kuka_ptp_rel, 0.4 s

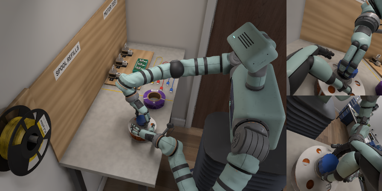R joints 86 14 -50 53 148 -128 -44, 492 41 941, 0 -1 -100, -83 55 0, 49, tips 12 6 105, 18 68 105, 3 68 105. L joints 23 43 -33 129 17 -49 126, 481 77 936, 34 -86 -37, -94 -33 -9, 81, tips 13 11 103, 18 -89 104, 3 -90 105. Torso joints 219. Base. Camera 315 813 1839, 16 -71 -68, -98 -22 0

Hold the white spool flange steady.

R: PTP_REL {A1 0.13, A2 -0.56, A3 -0.03, A4 -0.71, A5 -0.22, A6 -0.03, A7 -0.42}
R: GRIP(34.2)
L: PTP_REL {A1 -0.03, A2 0.04, A3 0.03, A4 -0.01, A5 0.00, A6 0.08, A7 -0.01}
